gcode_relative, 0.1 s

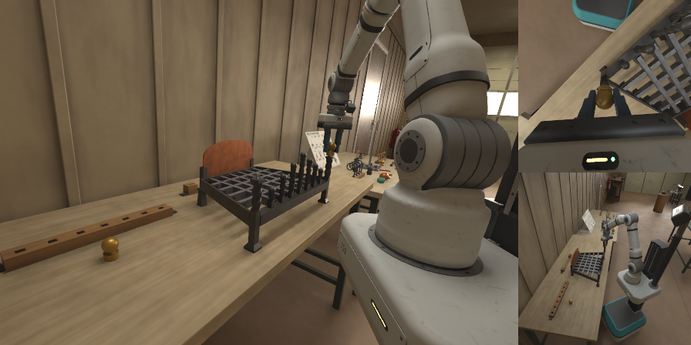R 103 -488 204, 0 0 -100, 96 30 0, 31. Base. Camera 339 382 329, 2 -97 -26, -100 -4 7

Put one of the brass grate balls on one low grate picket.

G91 G1 X0.0 Y0.0 Z0.0 A0.0 B0.0 C0.0 S45.6
